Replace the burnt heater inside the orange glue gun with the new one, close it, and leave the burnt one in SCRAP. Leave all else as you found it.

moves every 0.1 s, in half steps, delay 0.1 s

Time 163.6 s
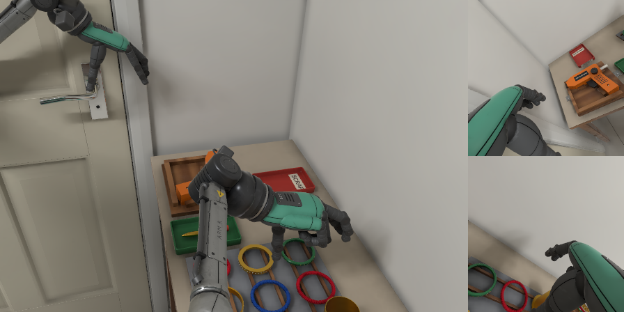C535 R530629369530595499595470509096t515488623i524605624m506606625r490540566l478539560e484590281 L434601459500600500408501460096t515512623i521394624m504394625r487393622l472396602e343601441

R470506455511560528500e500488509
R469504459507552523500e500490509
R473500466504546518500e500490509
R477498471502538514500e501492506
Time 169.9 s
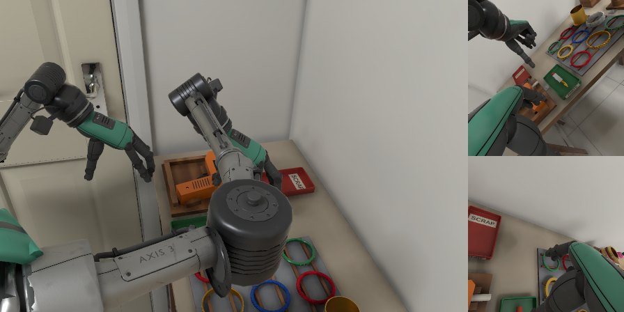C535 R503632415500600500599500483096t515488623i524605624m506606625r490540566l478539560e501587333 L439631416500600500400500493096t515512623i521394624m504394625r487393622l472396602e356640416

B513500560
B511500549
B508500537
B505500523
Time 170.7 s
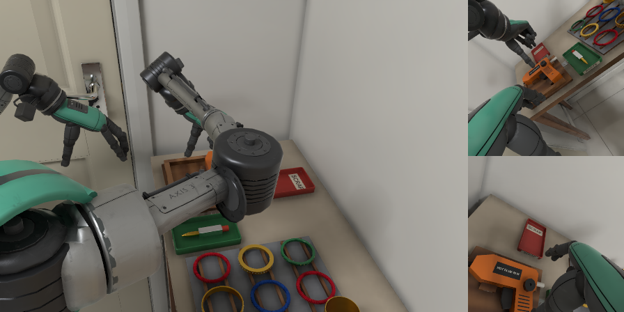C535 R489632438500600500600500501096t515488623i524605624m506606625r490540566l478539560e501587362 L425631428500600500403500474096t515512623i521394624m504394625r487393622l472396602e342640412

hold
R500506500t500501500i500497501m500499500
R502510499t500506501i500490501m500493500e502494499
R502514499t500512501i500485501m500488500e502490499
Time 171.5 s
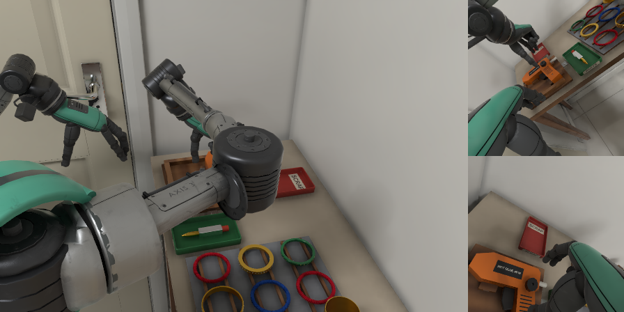C535 R489636438500600500600500501066t515506624i524586626m506589625r490540566l478539560e502586361 L425631428500600500403500474096t515512623i521394624m504394625r487393622l472396602e342640412

R502516499t500513500i500489500m500488500
R502514499t500511500i500489500m500488500
R502516499t500509500i500495500m500490500
R502514499t500502500i500496500m500495500
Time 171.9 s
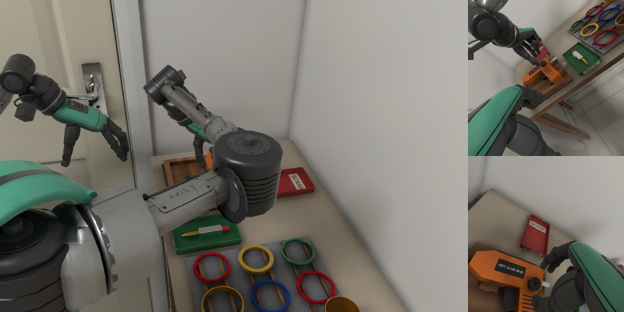C535 R489639438500600500600500502041t515518624i524573626m506575625r490540566l478539560e502587361 L425631428500600500403500474096t515512623i521394624m504394625r487393622l472396602e342640412

R502514499t500502500m500497500
R502514499t500502499i500496499m500498499
R502516499t501513497i499492498m500493498r500500498l501500498
R502516499t500501500i500499500m500499500r500499500l501500500
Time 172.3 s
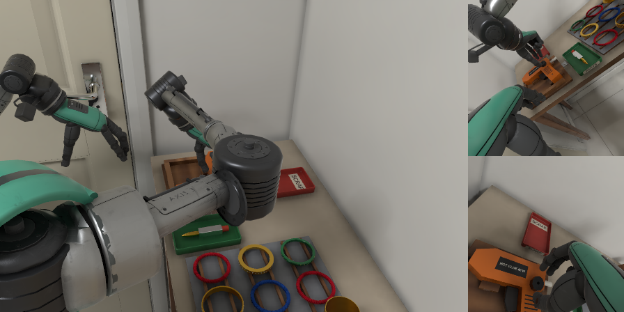C535 R490642438500600500600500502033t515522624i524570625m506571625r490540566l478539560e501588361 L425631428500600500403500474096t515512623i521394624m504394625r487393622l472396602e342640412

R500514500t500508499i500497500m500496500r500500499l500500499
R500514500t499495501i501504501m500503501r500500501l500500501
R500514500
R499516498t500495501
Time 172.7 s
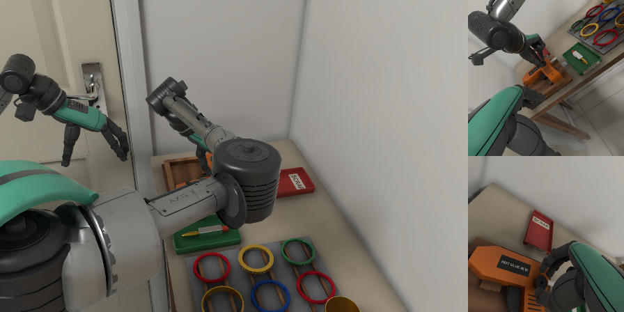C535 R490645438500600500600500502026t515527623i524568625m506568625r490540565l479539559e501590361 L425631428500600500403500474096t515512623i521394624m504394625r487393622l472396602e342640412

R499514498
hold
hold
hold
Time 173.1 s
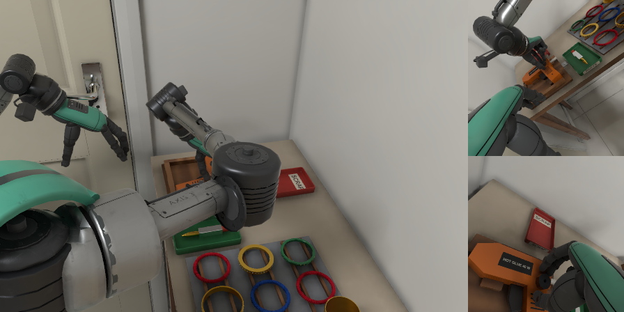C535 R490648438500600500600500502032t515523624i524570625m506570625r490540566l479539560e501591361 L425631428500600500403500474096t515512623i521394624m504394625r487393622l472396602e342640412

R500500500t500505500i500495500m500495500
hold
Rt500505500i500495500
Rt500504500i500496500m500496500
Rt501510498i499495499m500496499
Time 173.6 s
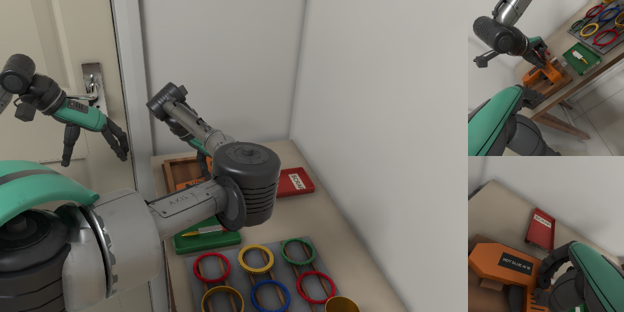C535 R490648438500600500600500502023t515527624i524565625m506566625r490540566l479539560e501591361 L425631428500600500403500474096t515512623i521394624m504394625r487393622l472396602e342640412

Rt503531488i498485495m500486494r500500497l500500498
Rt506545475i496477490m499478488l501500497
Rt504538480i497481492m499481490r500500497
R500498500500488500500t503532486i497483494m500482492r500500497l501501497
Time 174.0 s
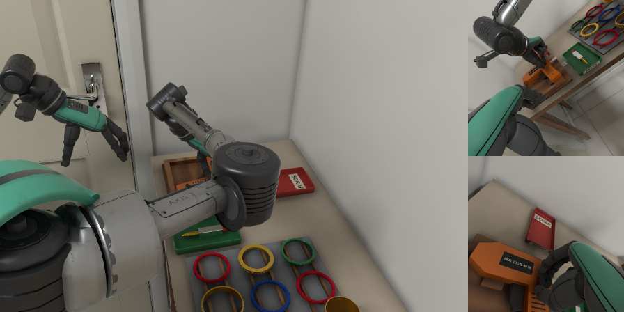C535 R490648438500600500600500502015t517533623i523562625m504564624r490540563l479539557e501591361 L425631428500600500403500474096t515512623i521394624m504394625r487393622l472396602e342640412

R501498497500466500500t501523491i499487496m501486494r500500497e521486479
R503500496501438502500t499515495i499492498m501491497l500500498
R503500496499410503500t497508498i499496499m500494499r500500497l500500498
R504502498499390503500t497507498i499497499m500495499l500500498e556484418
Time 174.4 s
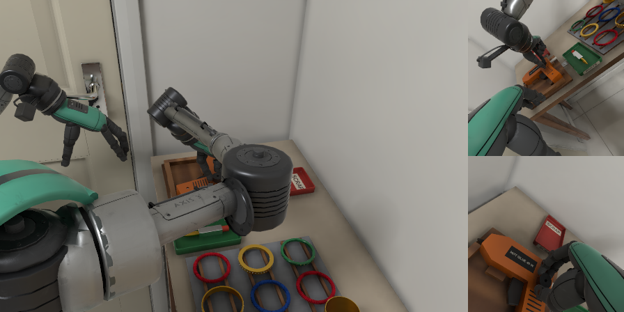C535 R490648438500600500595500531016t517531624i524562625m506564625r490540561l479540555e505589357 L425631428500600500403500474096t515512623i521394624m504394625r487393622l472396602e342640412

R504502498501382502500t497507498i499498499m500496498r500501497l500501498
R503502496502382504500t498507498i499499500m500497499l500501498
R503502496500386504500t498509498i499498500m500496499e532488427
R504504498499392503500t498514496i499495499m500493498r500501499l500501499e519480451
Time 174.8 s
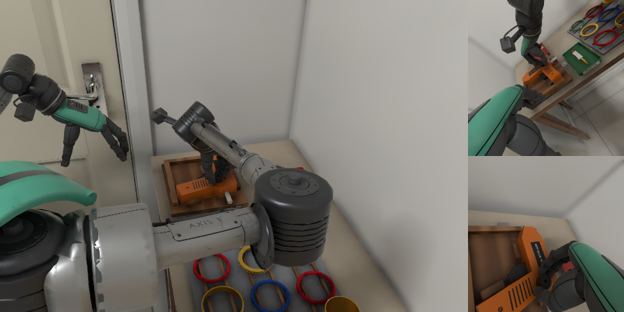C535 R490647438500600499535501594018t516530624i524563625m506564625r490541557l478541552e516586337 L425631428500600500403500474096t515512623i521394624m504394625r487393622l472396602e342640412

R504504498501402502500t498517495i499493498m500491497
R504504500502410504500t498516495m500492497r500501499
R504502500502414504500t498514496i499495498m500493497r499501499
R504502503502416504500t498513496
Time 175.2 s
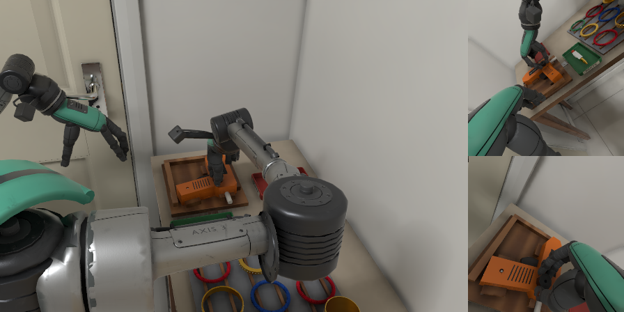C535 R490647438501600500479501598017t516530624i524561625m506563625r490542557l478541551e517585334 L425631428500600500403500474096t515512623i521394624m504394625r487393622l472396602e342640412

R504500503502414504500t497512497i499497499m500494498r500501499
R504500503501404502500t497513496i499496499e475548550
R504500505501394502500t498515495m500493497
R502500504500402504500t497514496
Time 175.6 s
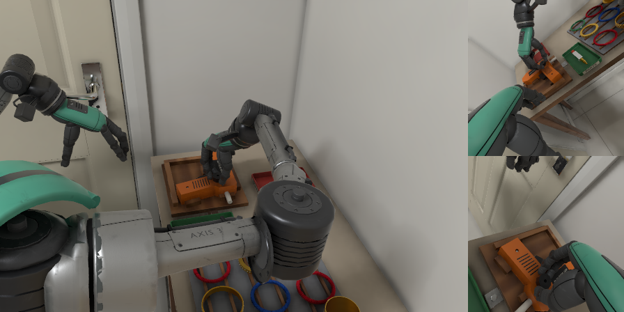C535 R491647438501600500426501567018t516530624i524562625m506564625r490543556l478542551e515591339 L425631427500600500403500474096t515512623i521394624m504394625r487393622l472396602e342640412

R500498504500422504500t497512496
R500498504501454502500i499494498
hold
R499498503500496500500t497515495
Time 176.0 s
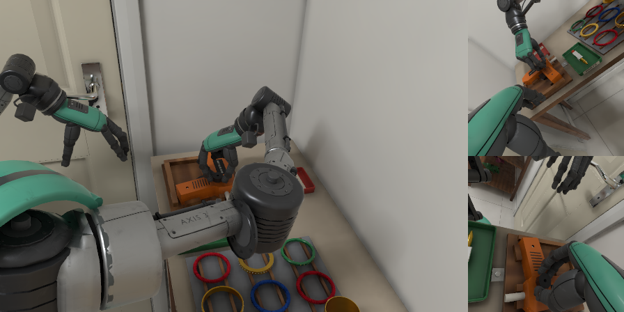C535 R491648438500600500404500527018t517530624i524562625m506564625r490543556l478542551e507595352 L425631428500600500403500474096t515512623i521394624m504394625r487393622l472396602e342640412

Ri498494498m500492497
Rt497516495
R500498504500508500500t498510497i499496499m500495498
R499500503500528500500t500502500i500499500m500499500
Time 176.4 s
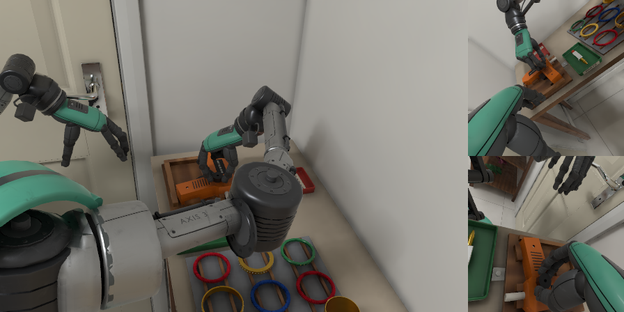C535 R491648438500600500404500528018t516530624i524562625m506564625r490543556l478542551e507594352 L425631428500600500403500474096t515512623i521394624m504394625r487393622l472396602e342640412

R499500503500556500500t500499500i500501500m500501500e533496449
R501502502499584498500t500499500i500502500m500502500
R500502500499600498500t500499500i500502500m500502500
R498502496500602500500t500498500i500503500m500503500
